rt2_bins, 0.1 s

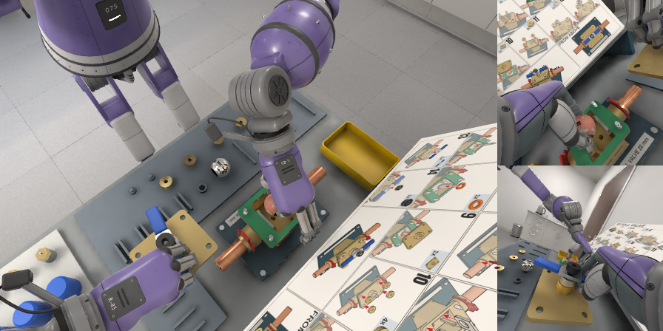R 519 -184 143, -7 46 -89, 25 87 43, 0, tips 15 45 121, 24 52 124, 5 42 119, -11 43 56. L 554 -3 98, 6 0 -100, -96 27 -6, 51, tips 14 -12 124, 18 -49 125, 4 -106 125, -12 -107 121. Base. Camera 655 -160 605, -37 30 -88, 66 75 -2

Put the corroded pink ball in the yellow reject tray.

0 128 128 128 128 128 128 255 128 128 128 128 128 128 128 128 128 128 128 128 128 128 133 128 128 128 160 128 128 128 128 128 128 128 128 128 128 128 128 128 128 128
